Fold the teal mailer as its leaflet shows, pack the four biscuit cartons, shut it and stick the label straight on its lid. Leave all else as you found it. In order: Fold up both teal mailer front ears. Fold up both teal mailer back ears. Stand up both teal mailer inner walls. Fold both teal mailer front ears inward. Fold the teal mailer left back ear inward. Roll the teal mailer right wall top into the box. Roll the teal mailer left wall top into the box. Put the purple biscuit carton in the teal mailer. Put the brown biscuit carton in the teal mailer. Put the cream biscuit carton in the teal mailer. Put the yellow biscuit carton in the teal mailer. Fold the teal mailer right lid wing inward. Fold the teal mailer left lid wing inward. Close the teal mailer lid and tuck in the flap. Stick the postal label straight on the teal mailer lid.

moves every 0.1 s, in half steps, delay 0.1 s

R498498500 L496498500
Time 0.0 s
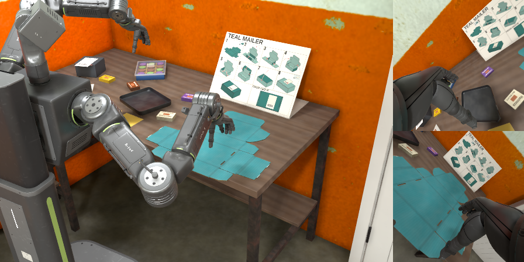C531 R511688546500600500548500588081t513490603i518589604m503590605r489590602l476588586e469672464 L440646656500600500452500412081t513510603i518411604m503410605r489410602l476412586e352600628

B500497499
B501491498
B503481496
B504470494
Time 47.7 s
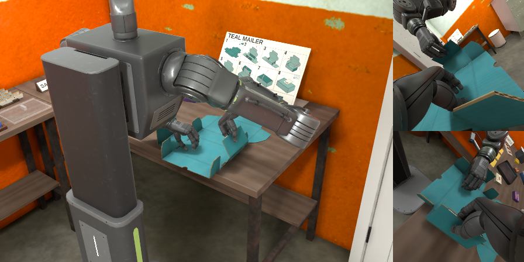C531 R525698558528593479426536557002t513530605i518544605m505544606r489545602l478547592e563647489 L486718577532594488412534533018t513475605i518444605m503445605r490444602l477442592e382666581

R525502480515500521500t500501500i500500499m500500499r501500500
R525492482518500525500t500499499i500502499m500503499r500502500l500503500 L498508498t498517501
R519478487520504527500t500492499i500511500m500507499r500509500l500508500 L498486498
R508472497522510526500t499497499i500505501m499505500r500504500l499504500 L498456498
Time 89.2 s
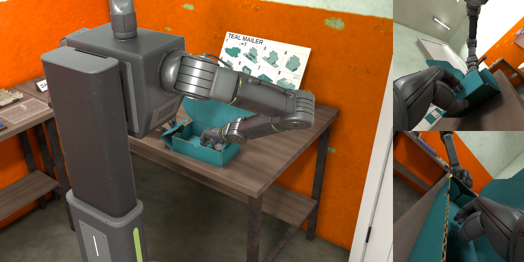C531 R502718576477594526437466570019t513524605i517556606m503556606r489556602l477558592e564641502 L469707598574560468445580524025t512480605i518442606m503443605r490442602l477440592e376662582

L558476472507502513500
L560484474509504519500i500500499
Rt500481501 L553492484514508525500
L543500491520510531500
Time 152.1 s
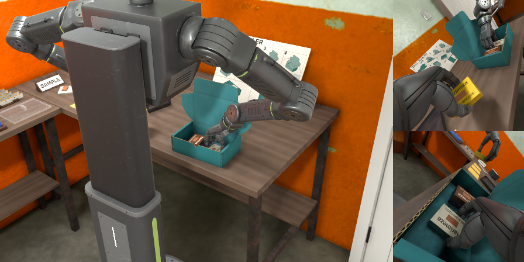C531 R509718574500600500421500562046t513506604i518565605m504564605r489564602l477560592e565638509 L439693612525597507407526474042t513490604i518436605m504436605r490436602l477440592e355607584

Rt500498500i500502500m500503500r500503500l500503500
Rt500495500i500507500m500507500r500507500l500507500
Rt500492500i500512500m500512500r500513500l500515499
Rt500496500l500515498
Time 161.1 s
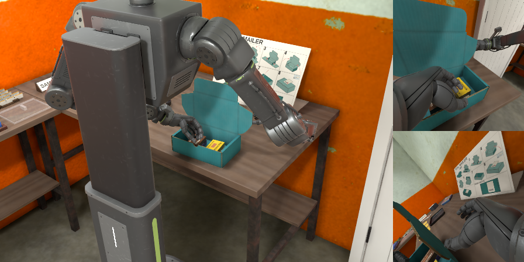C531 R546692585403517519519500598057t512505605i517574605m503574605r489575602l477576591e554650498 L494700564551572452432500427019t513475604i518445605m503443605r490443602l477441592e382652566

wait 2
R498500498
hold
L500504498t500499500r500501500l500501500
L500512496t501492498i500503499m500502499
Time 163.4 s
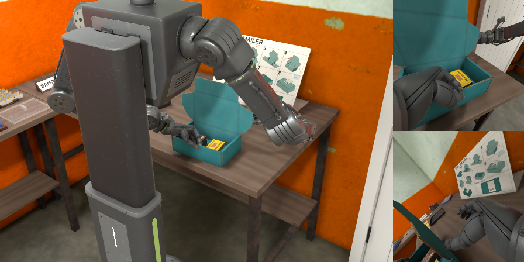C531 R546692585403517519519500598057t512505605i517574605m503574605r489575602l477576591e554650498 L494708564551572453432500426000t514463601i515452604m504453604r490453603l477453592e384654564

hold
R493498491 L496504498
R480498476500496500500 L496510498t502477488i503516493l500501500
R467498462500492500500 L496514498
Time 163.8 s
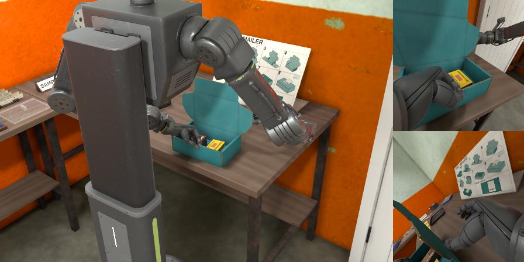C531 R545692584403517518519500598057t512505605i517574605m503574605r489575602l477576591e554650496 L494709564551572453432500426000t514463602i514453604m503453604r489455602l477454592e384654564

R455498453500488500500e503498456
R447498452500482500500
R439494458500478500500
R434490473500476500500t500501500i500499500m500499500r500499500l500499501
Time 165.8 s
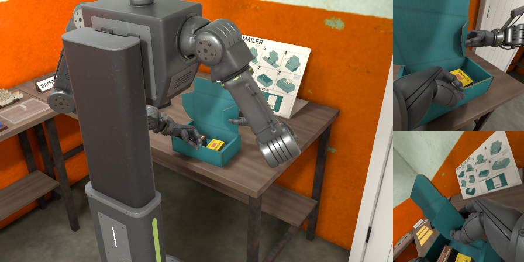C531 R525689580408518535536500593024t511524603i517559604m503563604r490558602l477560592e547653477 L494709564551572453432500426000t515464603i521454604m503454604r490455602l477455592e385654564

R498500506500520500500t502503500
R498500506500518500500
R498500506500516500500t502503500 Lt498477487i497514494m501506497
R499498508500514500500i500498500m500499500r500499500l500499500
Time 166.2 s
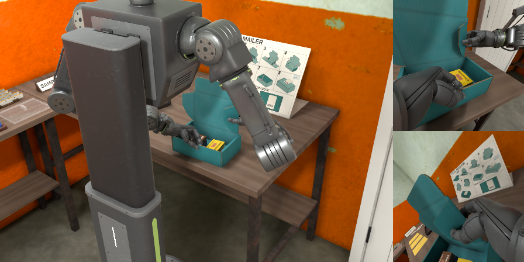C531 R525689582412518544545500589022t511526603i517558604m503562604r490558602l477559592e544654474 L494709564551572453432501426000t515463602i518452605m503454604r490455602l477455592e385654564

R499500508500514500500 Li499516493
R499500508r500499500 Li500517492
R500500506500506500500t502503499m500499500r500499500
Rl500499500 Li496513494r500502499
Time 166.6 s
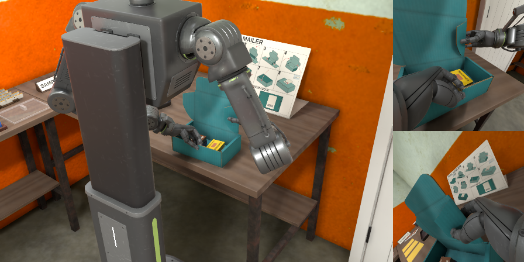C531 R526689583415518550550500586019t511527603i517557604m503561604r490556602l477558592e542655473 L494709564551572453432500426000t515464602i524453605m504454604r490455602l477455592e385654564

Rt502502500 Li493511496
hold
Rt502502500i500499500m500499500 Li497515494
Rt502504499i500498500r500499500 L500508498i499517492
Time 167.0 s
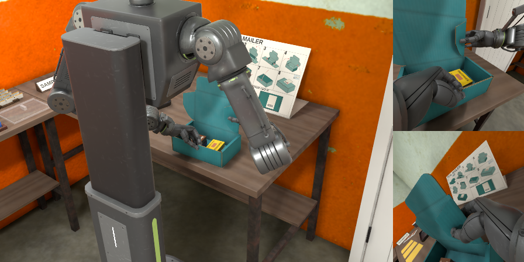C531 R526689583415518550551500586019t512528603i517557604m503561604r490556602l477557592e541655473 L494709564551572453432501426000t515463602i518452605m504453604r489454602l477455592e385654564

Rt502505499i500497500m500498500l500499500
R498498500t502506498i500497499m500498500
Rt502507498i500496499m500498500r500499500 Li501518491
Rt502508498i500495499m500498500l500499500
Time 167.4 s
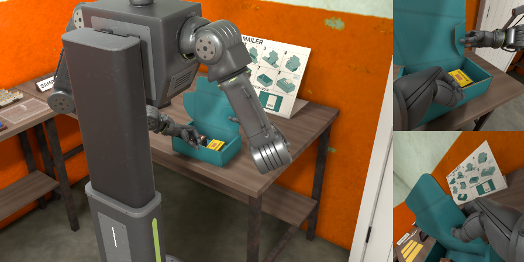C531 R526689583415518550551500586015t512530602i517556604m503558604r490555602l477557592e541655473 L494709564552572453432501426000t514463602i515453605m504453604r489454602l477455592e385654564

Rt502508498i500494499m500498500
Rt502509498i500494499m500498500r500499500l500499500
Rt502510497i500493499m500497500r500498500l500498500 Lt498484492i500513495m500504499r500501500
R500500498500498500500t502511496i500492498r500498500 L498502498t499495498i500504499m500501500
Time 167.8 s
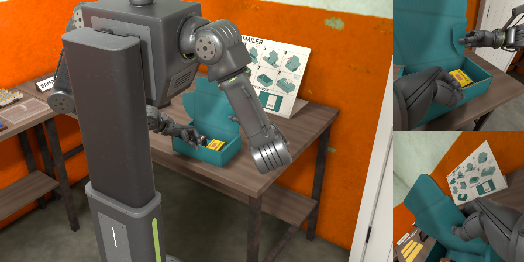C531 R525689583415518550551500586008t513534602i517553604m503556604r490554602l477555592e541655473 L494709564552572453432501426000t514463602i516453605m504453604r489454602l477455592e385654564

R500500496500496500500t502511496i500491497m500496499r500497500l500497500 L498496498t500501500i500499500m500499500r500499500l500499500
R500500494500494500500t501511496i500491497 Lt500501500i500499500m500499500r500499500l500498500
R498498494500492500500t501508497i500494498 L500490498t500499500i500501500m500501500l500499500
R498498494502490500500t500502499i500498500m500501501r500501500l500501500 L500470498t499500500i500500499m500500499l500499500
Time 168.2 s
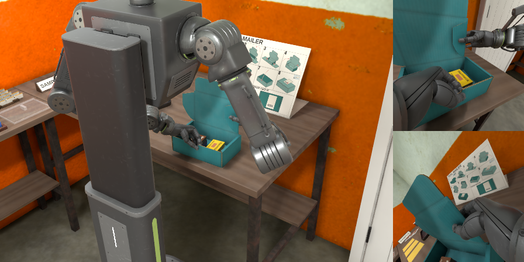C531 R525689583414518548549500587004t513536602i518551604m503552604r490551602l477553592e542655473 L494709564551572453432500426001t514465603i516451605m504452604r489453602l477453592e384654564

R499498492502488500500t500500499i499500500m500502501 L496450502500500498500t500502499i500498499m500497499r500497500l500497500
R499500492500486500500t500499500i500501500m500503501r500502500l500503500 L482442521496500494500t499512500i500490499m500489500r500488500l500491500
R501500492500484500500t500501500i500499500m500501500r500501500l500501500 L465448544491500487500t499508501i501496500m500495501r500494500l499492500
R500500494500482500500t501502500i500499500m500501500l500501500 L445464572485500479500t499511502i501493501m500493501r500492500l499491500
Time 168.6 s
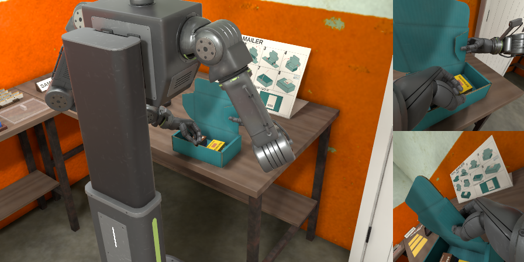C531 R525689581411517541542500591010t512532603i517554605m503555605r490554602l477555592e544654475 L492700567553570452432500426016t513473603i516444604m504445604r489445602l477446592e380651568

R502500496500478500500t501500499i500501499m500503499r500503500l500503500 L431476593480498473500m500496501l500493500
R502500494500476500500t500489500i500508499m500509500r500509500l501509500 L422484609476498468500t500511501i501491501m500490501r500491500l500489500
R504498494500472500500t500493500i500502500m500503501r500503500l500504500 L418486616474498468500t500504500i500498500m500498500r500497500l500497500
R506498494500470500500t500488500i500507500m500506501r500506500l500506499 L415486620472498470500t500507500i500495500m500495500r500494500l500494500e492406612
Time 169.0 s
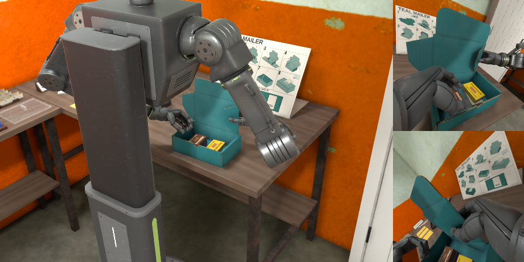C531 R526689580406517530530500595023t512524603i517559605m503561605r490560602l477561592e548653479 L481697582563554444433502426032t513483605i517438606m503437605r489438603l477436592e374637586

R506498496500468500500t501489500i500504500r500503500 L415486622472500470500t500502500i500499500m500499500r500498500l500499500
R508500497500466498500t501483500i500509500m500509500r500509500l500508500 L413486618470502470500t500507500i500493500m500493500r500493500l501495500
R510500497500464498500t501488500i500503500m500504500r500504500l500504500e528486556 L420486615472506470500t500502500i500498500m500498500r500498500l500498500
R510500495500462500500t500487500i500507500m500508500r500507500l500507500e528486560 L434488612472508474500t500507500i500493500m500493500r500494500l500493500
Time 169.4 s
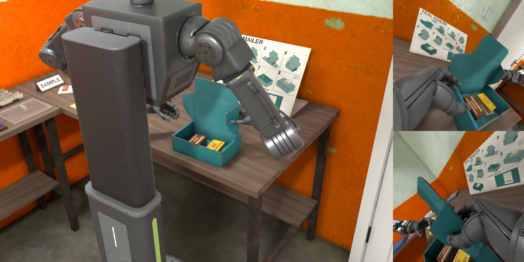C531 R527689579402517511512500599046t513508603i517567605m503568605r490566602l477568592e552652486 L467694602570533437433501426042t513488604i517433606m503433605r489433603l477432592e375626599

R517498493500466500500t500497501r500505500l500506500e524484558 L462490608475512478500t500502500i500498500m500498500r500498500l500497500
R531500480500476500500t499499501i500507500m500507500r500507500l500507500e520486535 L511492599481518485500t500507500i500494500m500494500r500494500l500496500
R549504461500490498500t500504501i500502501m500501500r500503500l500502500e518486499 L558494590489522491500
R553508436500508494500m500498500e516486445 L592496583494524496500t500504500l500498500
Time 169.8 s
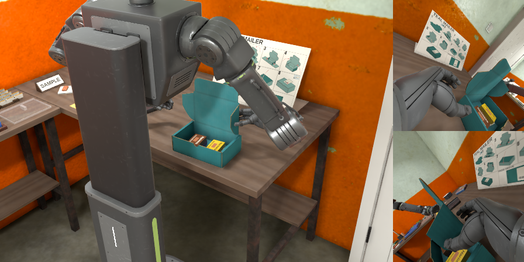C531 R531689577402517496496500600056t513505604i517573605m503574605r489573602l477575592e555649492 L466692619567518428427500432053t513494605i517428606m503428605r489427603l477427592e385629605

R544510415501524488500t500504500i500495500m500497500r500497500l500497500e511482397 L605498572500522500500l500499500
R513508405499534480500t500504500i500496500m500495500r500496500l500498499 L606496538502520500500l500498500
R483506403498540474500t500505500i500496500m500495500r500495500l499499499 L596498503502518502500
R457502405496540472500t500505500i500496500m500495500r500495500l499501499 L580498478502514502500
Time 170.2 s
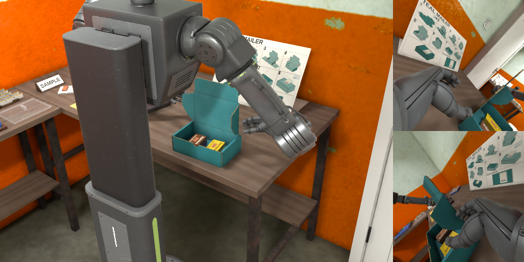C531 R535691563404527512512500599047t513510605i517569606m503569605r489569602l478569593e556645473 L482692627557517420419500442056t512495605i517427606m503427605r489426603l477426592e404634610

R438500415494538470500t500504500i500495500m500495500r500495500l499499498 L558498468
R418500440492534467500t500504500i500495500m500495500r500496500l499497498 L536498476500504500500
R406500469490528467500t500504500i500495500m500495500r500496500l499506498
R410500498492520471500t500501500i500499500m500499500
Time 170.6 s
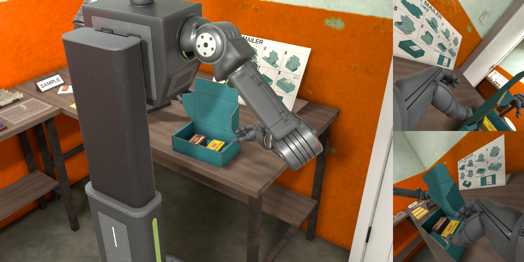C531 R524692553415545529532500595035t513515605i517563606m503563605r490563602l477568592e553638454 L490692623554517418416500445056t512495605i517427606m503427605r489426603l477426592e408635611

R421498516494512477500t500509499i500495499m500498500l500501500
R430496527495508482500t500502500i500499500m500499500
R432494531497506484500t500505499i500496499m500498499r500498500l500491500e591466603
R421496537495506482500t500499500i501500500m500498500l500499500e583476632
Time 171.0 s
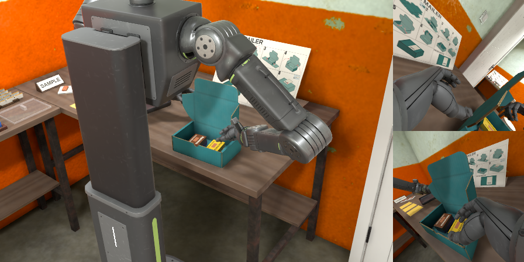C531 R511692557423555532538499593028t513519604i517560605m503561605r490561602l477567592e563634462 L490692623554517418416500445056t512495605i517427606m503427605r489426603l477426592e408635611

R407502542490508475500t500505499i500498500r500497500l500496500e552502644
R395514541484506471500t500500501m500498501l500497500e518528646
R395522537480504469500t500508499i500496500m500498500r500497500l500492500e487546631
R420534526484500477500t500498501i500500501l501500500e473546594
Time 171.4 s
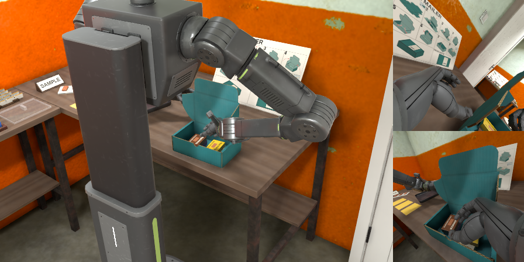C531 R496694564433567532542499591023t513522604i517557605m503559605r490558602l477562592e568637484 L490692623554517418416500445056t512495605i517427606m503427605r489426603l477426592e408635611

R451542515491500485500t500504499i500498499m500497499l500496500e470538554
R480538505t500498501i501500500m500498500
Ri501500500m500499500
R498508496500500500500i500501500l500499500
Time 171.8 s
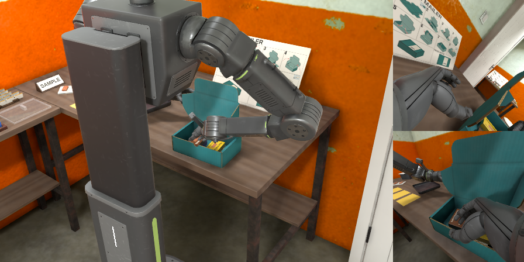C531 R490700566437572529542500591021t513523605i518556605m503556605r490557602l477559592e564642491 L490692623554517418416500445056t512495605i517427606m503427605r489426603l477426592e408635611

Ri499500500
R500500498
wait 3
R502500498
L500498496
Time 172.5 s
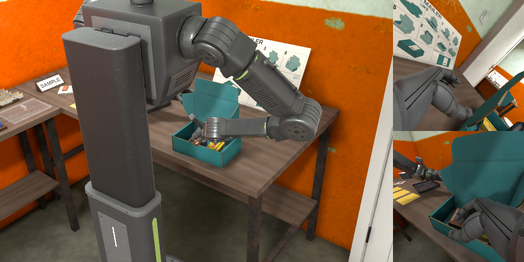C531 R490700566437572529542500591022t513522605i517557605m503557605r490557602l477559592e564642491 L490692623554517418416500445056t512495605i517427606m503427605r489426603l477426592e408635611

hold
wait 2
R500506498500502500500t500501499i500499500m500499500r500499500l500499500
R500516498t500503499i500498500m500498500r500497500l500498500
R500528498t500505499i500499500m500499500r500498500l500498500
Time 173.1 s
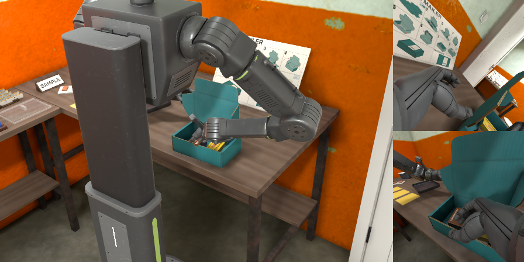C531 R490701566437572529542500591020t513523604i517556605m503556605r490556602l477558592e564642490 L490692623554517418416500445056t512495605i517427606m503427605r489426603l477426592e408635611

R500534500500502500500t501511497i500496499m500498499r500497500l500497500
R500536498t500500501i500499500m500499500
R500532498t500507498i500495499m500497499
R500522498t499496502i500500501m500499501
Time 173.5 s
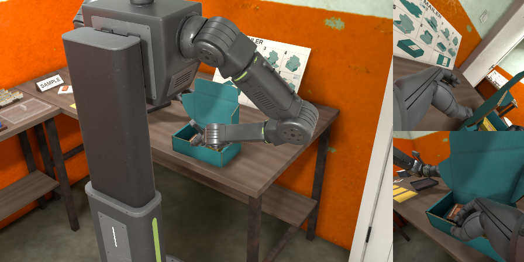C531 R490707566437572530543500590012t513529604i517553605m503554605r490553602l476555592e561644490 L490692623554517418416500445056t512495605i517427606m503427605r489426603l477426592e408635611

Rt500504499i500498500m500499500
Rt501513495i500493498m500497499
Rt500500501i500498500m500498500r500497500l499497500
Rt499496502i500498501m500496501r500495500l499494500
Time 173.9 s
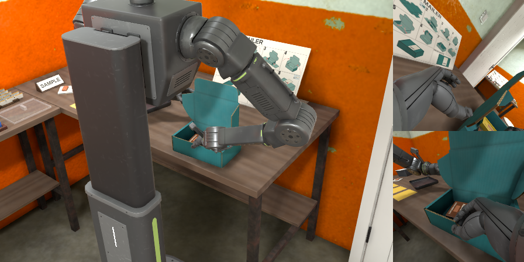C531 R490708566437572530543500590003t513535602i517549604m503551604r490552602l477553592e561645490 L490692623554517418416500445056t512495605i517427606m503427605r489426603l477426592e408635611

Rt499493502i500503501r500494500
Rm500495500r500494500l500494500
Rt500497500m500495500r500494500l500495500
Rm500495500
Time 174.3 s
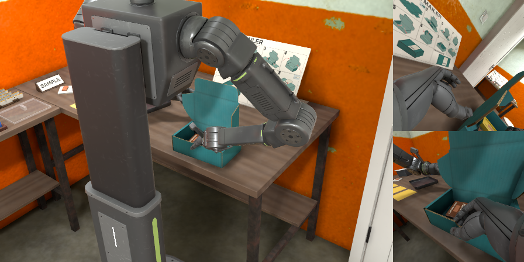C531 R491708566437572530543500590009t512528604i517552605m503547606r489545603l477546592e561645490 L490692623554517418416500445056t512495605i517427606m503427605r489426603l477426592e408635611

Rt501506499i500497499m500499499r500498499l500499500
Rt502518494i500490497m500497497
Rt504528487i500485494m501494495
Rt503526486i499487494m501493496r501496498
